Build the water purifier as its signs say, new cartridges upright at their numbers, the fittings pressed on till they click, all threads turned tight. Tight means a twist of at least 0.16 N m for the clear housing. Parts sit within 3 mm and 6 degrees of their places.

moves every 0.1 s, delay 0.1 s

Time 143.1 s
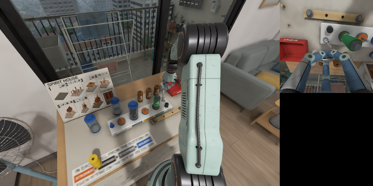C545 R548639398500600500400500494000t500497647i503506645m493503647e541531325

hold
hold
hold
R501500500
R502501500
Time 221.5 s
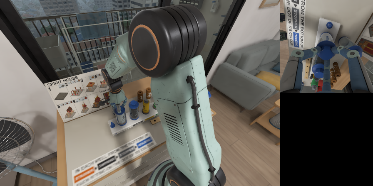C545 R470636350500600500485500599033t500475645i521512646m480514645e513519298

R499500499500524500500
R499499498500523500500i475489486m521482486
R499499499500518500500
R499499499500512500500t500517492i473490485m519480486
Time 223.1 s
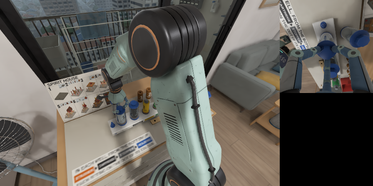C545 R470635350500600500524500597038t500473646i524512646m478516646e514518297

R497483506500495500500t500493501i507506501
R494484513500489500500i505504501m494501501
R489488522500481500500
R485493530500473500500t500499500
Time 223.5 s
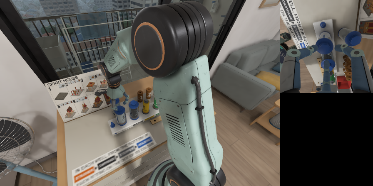C545 R468627354500600500512500599054t500465646i531517647m470518646e513519298

R483500536500468500500m499500500
R482506538500466500500
R484510535501469500500
R487513529501474501500
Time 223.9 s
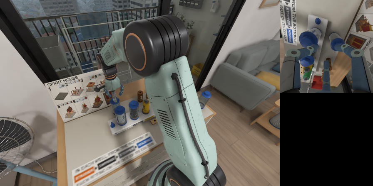C545 R460628369501600499465501594056t500464646i531517647m469518647e506528309

R491514519500482501500
R494514511501490500500
R497512506501495500500
R499509501
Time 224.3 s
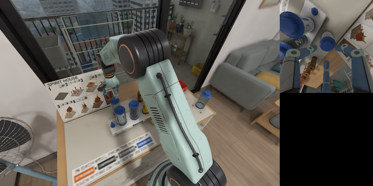C545 R456634376500600500444500583056t500464646i531517647m469518647e503533315

R500505500
hold
hold
hold
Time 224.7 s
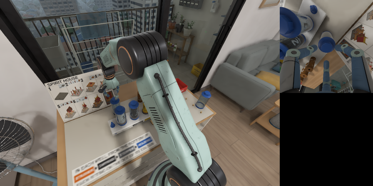C545 R456636377500600500443500582056t500464646i531517647m469518647e503534315

R500510500
R500519500
R500520500
R499516500
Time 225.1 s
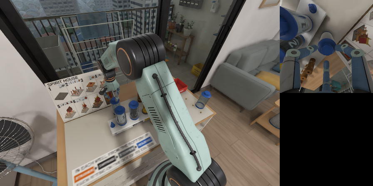C545 R456642377500600500443500582056t500464646i531517647m469518647e501536317

R500509499
hold
R500500500
hold
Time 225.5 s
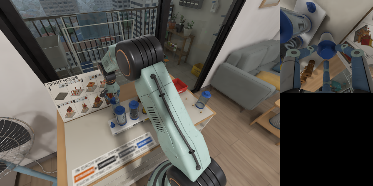C545 R456644377500600500443500582056t500464646i531517647m469518647e501537317

Rt500505500i495497500m505497500
Rt500511500i489494500m510494500
Rt500511500i489494500m510494500
Rt500503500i498499499m502499499
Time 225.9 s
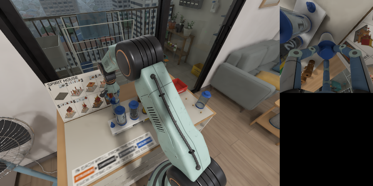C545 R456645377500600500443500582038t500473646i523513647m476514647e501537317

Rt500505498i492496497m508495497
Rt500513495i482490491m517490492
Rt500521491i474485485m526485486
Rt500514494i482490491m519490491
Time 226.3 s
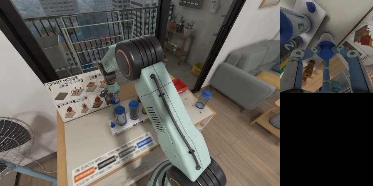C545 R456645377500600500443500582032t500476646i521512646m478512646e501537317

R500499500m518491492
hold
R500496499t500513495
R500486499
R500476500
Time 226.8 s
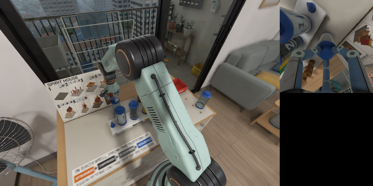C545 R456642376500600500443500582033t500476646i521512646m478512646e502536316

R500469500
R501465500500499500500t500515494i480489490m520488490
R506463501500493500500t500517492i478487487m523487487
R512461503500485500500t500519491i476486486m525486486
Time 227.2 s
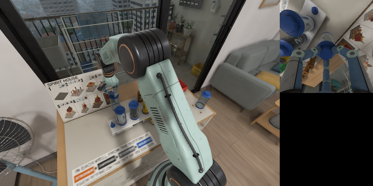C545 R457627377500600500439500580033t500476646i521512646m478512646e505531312

R520460505500474500500
R527460507500464500500
R532461507500457499500
R535462506500453499500
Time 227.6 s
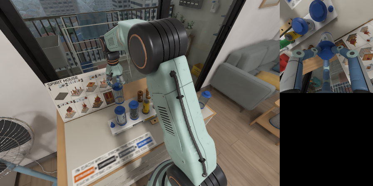C545 R468610379500600500409500541032t500476646i521511646m479512646e513524308

R536464504500452500500
R536467502500452500500
R535472499501452499500
R535477496501451499500
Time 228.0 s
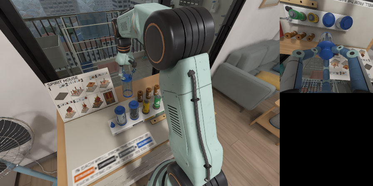C545 R484595380499600500405499470032t500476646i521511646m479512646e521519303

R535484493500451499500
R535491491500451499500
R535499489500451499500
R533505488500453499500
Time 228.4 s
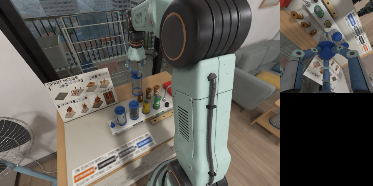C545 R499591377500600500450500413032t500476646i521511646m479512646e527514296

R529509488500458499500
R524512489500465500500
R517513492500475500500
R510513496500485499500
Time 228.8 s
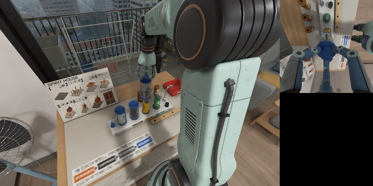C545 R510596373499600500500500400032t500476646i521511646m479512646e531512291

R505511498500493499500
R501509499
R500505500
hold
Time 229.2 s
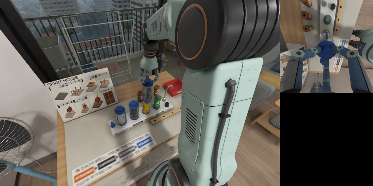C545 R511600372500600500506500400032t500476646i521511646m479512646e531512292

hold
R499504500
R498511500
R499524500
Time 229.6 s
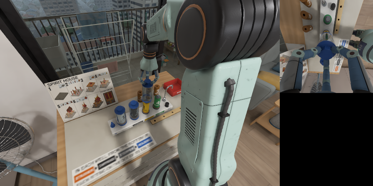C545 R511603372500600499506499400032t500476646i521511646m479512646e530513293

R500535500
R500543500
R500544500
R500542500
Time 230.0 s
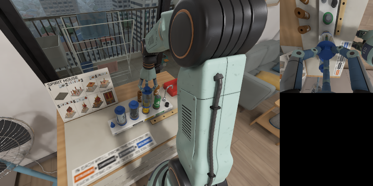C545 R511618372500600499506499400032t500476646i521511646m479512646e529514297

R500535499
R500526499
R500517500
R500510500
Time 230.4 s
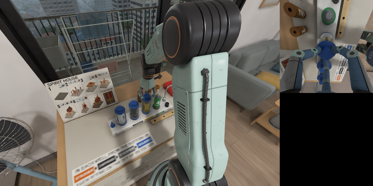C545 R511632372500600499506499400032t500476646i521511646m479512646e527518305

R500506500501504500500
R500504500501524500500
R500504500500544500500i475487486m524484486
R500502500499553501500
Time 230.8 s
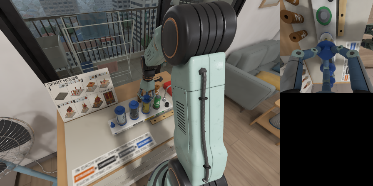C545 R511634373500600500473500404032t500476645i521511646m479512645e527519305

R500502500500556501500
R500502500500556500500
R500502500499555500500
R501502501499556500500
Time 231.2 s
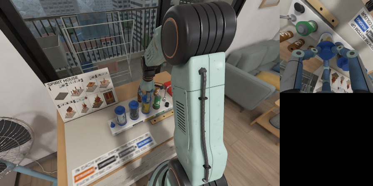C545 R511634373500600500410500456032t500476645i521511646m479512645e527519306

R501502501500556500500
R501502500500556500500
R502502500500555501500
R502502500500555501500
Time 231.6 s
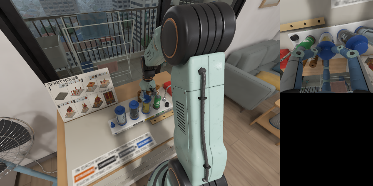C545 R511634373500600500407500536032t500476645i521512646m479513645e527519306

R502502500499556500500
R502502500499556500500
R502501500500557500500
R502501499500556500500
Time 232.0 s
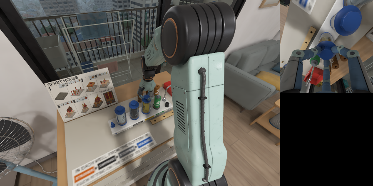C545 R511634373500600500466500594032t500476645i521511646m479513645e527519306

R502501499500555501500
R503501499500555501500
R502501499499556500500t500518492i474488485
R502500498499556500500
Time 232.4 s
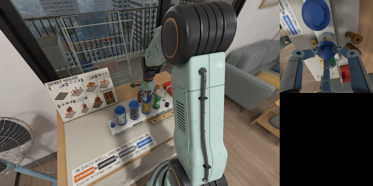C545 R511634373500600500546500589032t500476645i522511646m480513645e527519306

R502500498500556500500
R502500498500556500500
R501500498500556500500
R501500498500555500500
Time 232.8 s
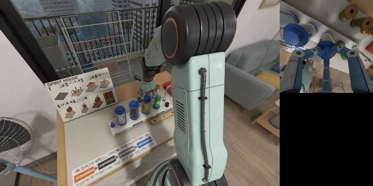C545 R511635372500600500597500525032t500476645i522511646m480512645e527519305

R501499498499555500500i473489486m522484486
R501499498499556501500
R500499498500556500500
R500499498500556500500
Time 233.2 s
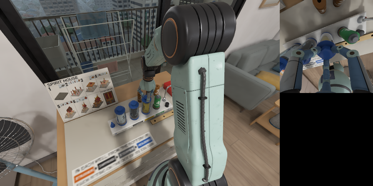C545 R511635372500600500584500445032t500475646i521511646m479512645e527519305

R500499498500552500500
R500499499500533500500
hold
hold
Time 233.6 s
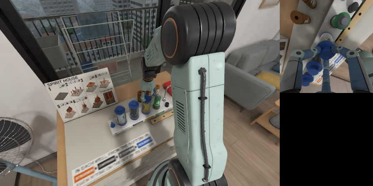C545 R511635372500600500547500412032t500475646i521511646m479511645e527519305

hold
R500499499499499500500t500510496i486495494m513492494
R500499500499497500500t500499500i499500500m501500500
R499499500500492500500t500498500i502501500m498501500
R499499500500485500500t500496500i504502500m497502500
